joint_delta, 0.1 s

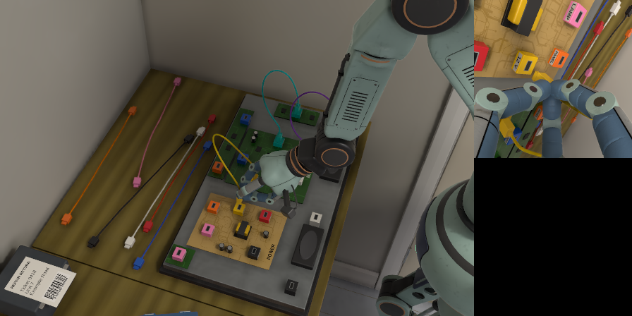R joints -8 28 139 -2 -35 11, 469 78 923, 66 13 -74, 75 -7 66, 0, tips 0 -10 146, 5 1 147, -8 3 147. Torso joints 306. Base. Camera 246 785 1907, 21 -61 -76, -95 -33 0

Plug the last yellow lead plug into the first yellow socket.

R487515500535483477500t500504498i491496495m509496496 B500500500
